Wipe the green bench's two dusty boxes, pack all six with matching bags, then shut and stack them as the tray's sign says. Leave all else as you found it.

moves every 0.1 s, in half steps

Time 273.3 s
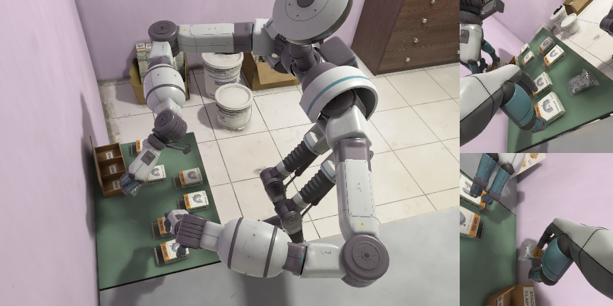C548 R420764453437578501477483404015t524534634i526583635m508555591e441712591 L463789412477597492532500405077t521491653i529393655m505393655e589730365

R507462580511474528500e509462592
R505462580511476528500e514464595
R505460580509476527500e520466596
R505462580509474527500e525464603
R505462580511474528500
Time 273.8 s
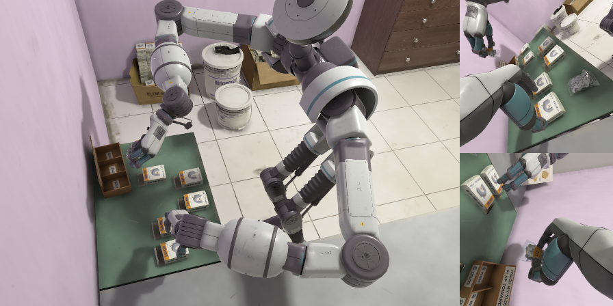C548 R421754471421561492500488401015t524534634i526583635m508555591e445704616 L463789412477597492532500405077t521491653i529393655m505393655e589730365

R503462581511474528500
R503460581509476529500
R503462581509476527500
R503462579509476527500e555474599
R501466571509478525500e555472589
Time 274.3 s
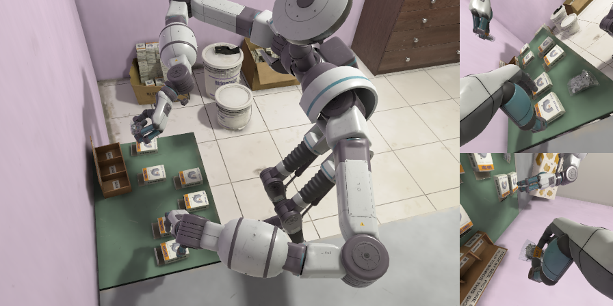C548 R421742493411539477526501403015t524534634i526583635m508555591e457698642 L463789412477597492532500405077t521491653i529393655m505393655e589730365

R501472559508482521500 Le500502500
R500486535506488511500
R498498513503496504500
hold
hold
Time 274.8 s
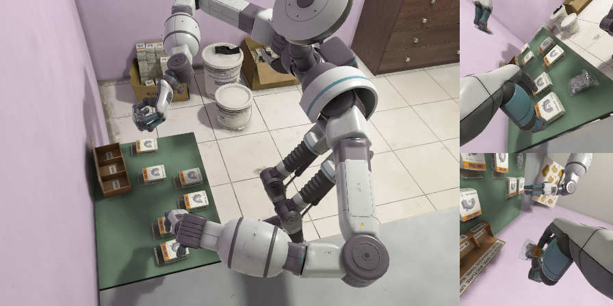C548 R421738500410531470534508406014t524534634i526583635m508555591e464695653 L463789412477597492532500405077t521491653i529393655m505393655e589731365

hold
R511506471 L500532500t500499500m500501500
R520512441e460506436 L498564498500498500500i500501500
R526518422e450508418 L500580498
R521512427e457508425 L497564496
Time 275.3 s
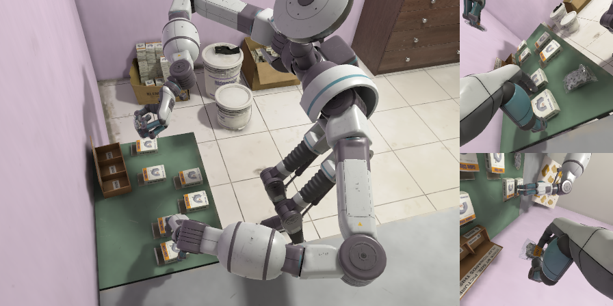C548 R424740491410531470534508406014t524534634i526583635m508555591e457696643 L463798412477597492533500406076t521490653i529394655m506394655e588733366

R516512456e473506454 L502542500
R507496484
hold
Lt500498500i500502500m500502500
Lt500494500i500505500m500505500
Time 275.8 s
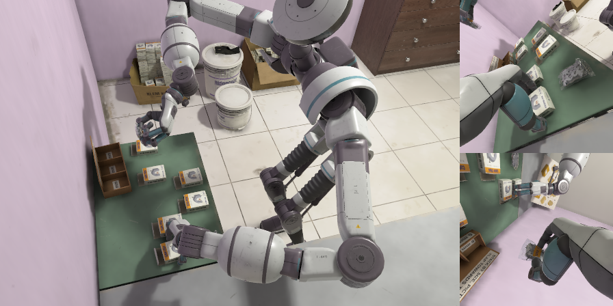C548 R427741486410531470534508406014t525534634i526583635m508555591e454697637 L463803412477597492533500406075t521490653i529395655m506395655e588736366

Lt500491500i500508500m500508500
Lt500489500i500510500m500510500
Lt500501500i501500500m500501500
Lt500496500i500501500
Lt501490499i500504499m500501499
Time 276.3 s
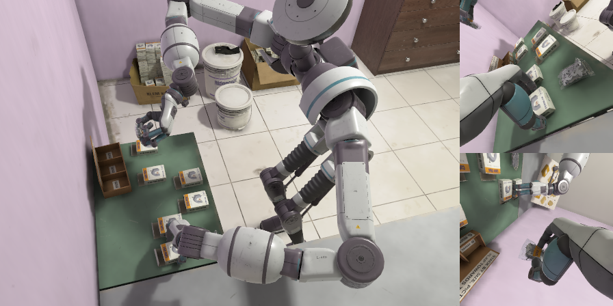C548 R426741486410531470534508406014t525534634i526583635m508555591e454697637 L463803412477597492533500406066t521486653i530400655m506400655e588736366

Lt501486499i500508499m500504499
L500494500
L500464502500500502500t501487499i500509499m500506499
R500500500 L498432511499500506500
L492426532493500518500
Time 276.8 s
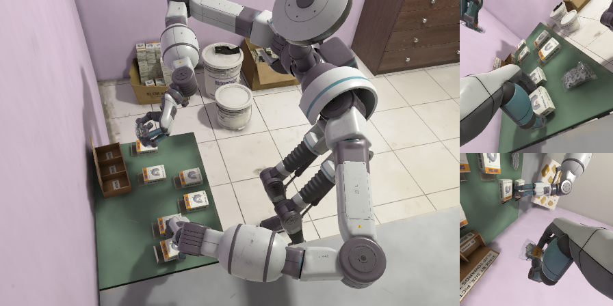C548 R426741485410531470534508406014t525534634i526583635m508555591e454697637 L463799412476597492533500406062t522483653i530401654m505400654e589734366

L486442556489502530500t500487499
L483460570487502537500e518486497
L481466571487502541500
L481470571487500541500
L481472571487502541500
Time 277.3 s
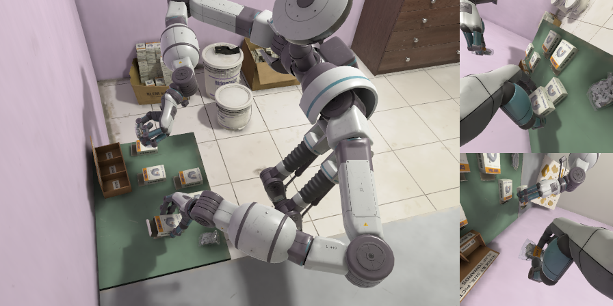C548 R426741485410531470534508406014t525534634i526583635m508555591e454697637 L457785427448583482533500405062t521483653i530401654m505401654e593731365

L481470571487502541500
L481472571487502541500
L481474573487502541500
L479472573487502541500
L479472571487502541500
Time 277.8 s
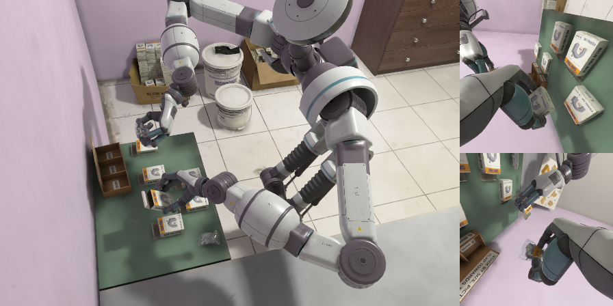C548 R426741485410531470534508406014t525534634i526583635m508555591e454697637 L451777445423558474531500405062t521483653i530401654m505401654e591741368

L476474570487502541500
L476474570487500541500
L478474567487500541500
L481476561487500537500
L483482550487500531500
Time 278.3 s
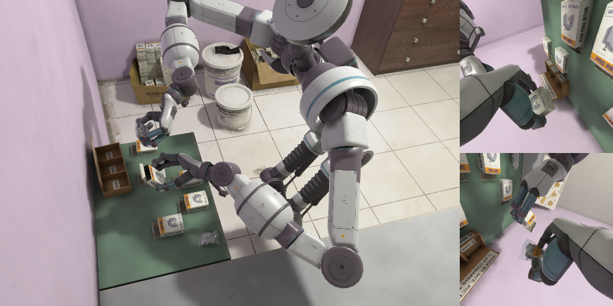C548 R426741485410531470534508406014t525534634i526583635m508555591e454697637 L445768462408526471530500405062t521483653i530401654m505401654e586765378

L489490530493500520500
hold
hold
hold
hold
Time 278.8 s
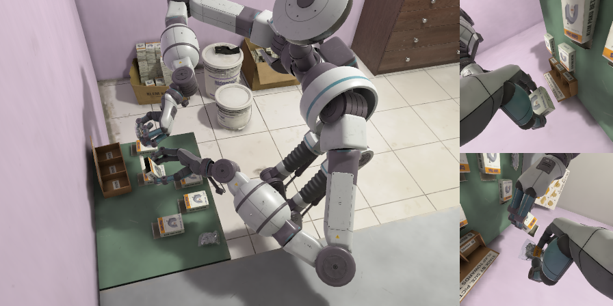C548 R426741485410531470534508406014t525534634i526583635m508555591e454697637 L443767466406517470530500405062t521483653i530401654m505401654e585771383

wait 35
Lt502486499i499508500
hold
hold
hold
hold
hold
Lt500487498i500509499m501505499
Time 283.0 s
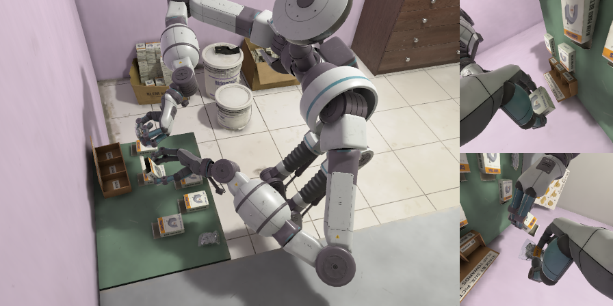C548 R426741485410531470534508406014t525534634i526583635m508555591e454697637 L443767466406517470530500405062t522483653i529401655m505401654e585771383

hold
hold
hold
hold
hold
R506526487502496512500
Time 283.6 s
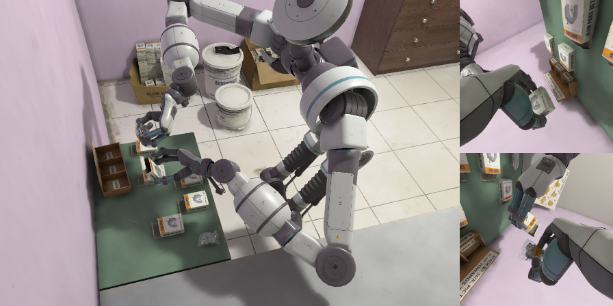C548 R426741485410530470534508406014t525534634i526583635m508555591e454697637 L443767466406517470530500405062t522483653i529401655m506401654e585771383

R509550470504494522500
R497548454502492524500
R481522451498494523500
R478498468495496519500
R492486489493496520500
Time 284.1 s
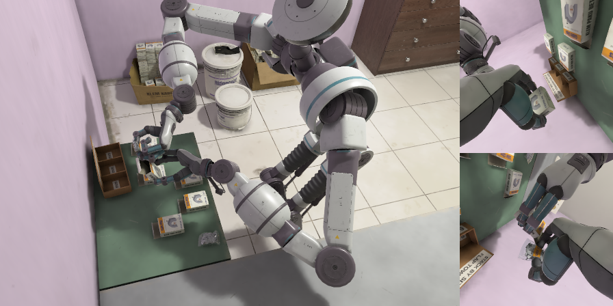C548 R424747476407513466536515408014t525534634i526583635m508555591e450708628 L443767466406517470530500405062t522483653i529401655m506401654e585771383

R515466505491498518500e506518509
R536458506489498516500e504510509
R540468476492498514500e491510473
R532492443496500509500e476516437 Lt499487499
R522510425e470520418
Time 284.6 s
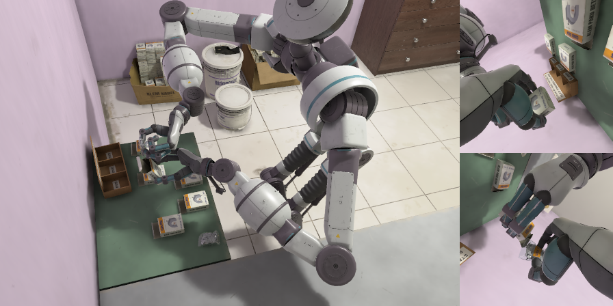C548 R431740470407500464536513407014t525534634i526583635m508555591e448711624 L443767466406517470531500405062t521483653i529401655m506401654e585771383

R515520430500500500500e476518425
R515522448501500496500e483510440
R512520467502502489500
R510522486498506478500
R504520499495508472500
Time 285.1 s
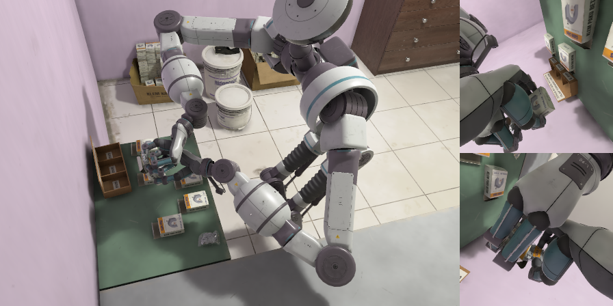C548 R434747460406510467534509406014t525534634i526583635m508555591e444714610 L443767466406517470530500405062t520484653i529401655m506401654e585771383

R499514504494506479500
R499504504
hold
hold
hold
R499510506495506487500t499499502i499501503 Lt502486499
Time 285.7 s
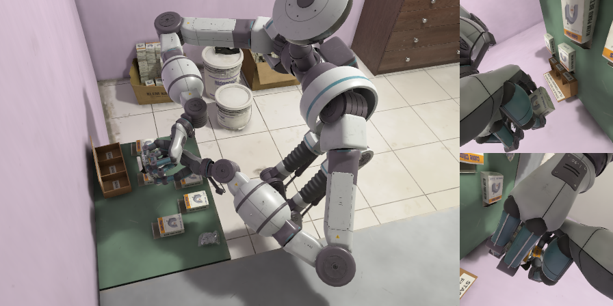C548 R434748460406515468533505406014t525534634i526583635m508555591e444716610 L443767466406517470530500405062t520484653i529401655m506401654e585771383

R500518512491508475500t498493510i498505508m500500501
R500516510492506479500t495484515i497512513m500500502
Rt496483513i497513511
R500502500t496488506i498510506
R502502500t497493501i499507503
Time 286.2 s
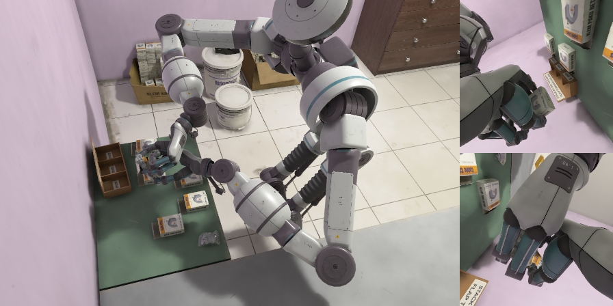C548 R434751462408525471529497404039t520516649i522598649m508555593e445719612 L443767466406517470530500405062t521483653i529401655m506401654e585771383

R502500502t500497500
R504498501t501500500
R504496501t502501500
R509496502
R509494502t501499500e498486500
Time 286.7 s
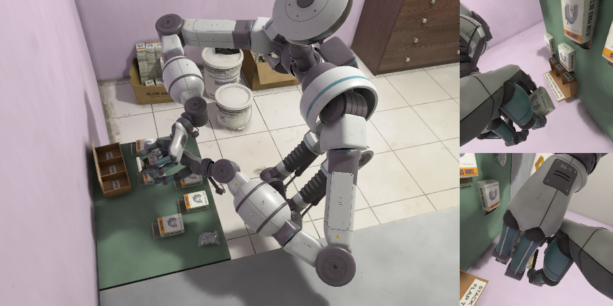C548 R435751463408525471529497404043t520515649i521602651m508555593e445719612 L443767466406517470530500405062t522483653i529401655m506401654e585771383

R511492502e498488498
R513490504
R518492507
R523476514
R527466525
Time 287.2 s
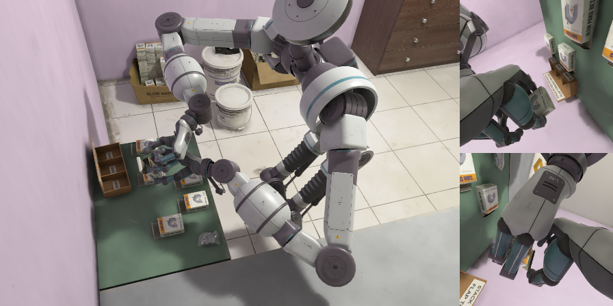C548 R439748464408525471530497405044t521514649i521602651m508555593e445717613 L443767466406517470530500405062t522483653i529401655m506401654e585771383

R517458550e511466549
R501462569
R494474554
R496490523
R498500500
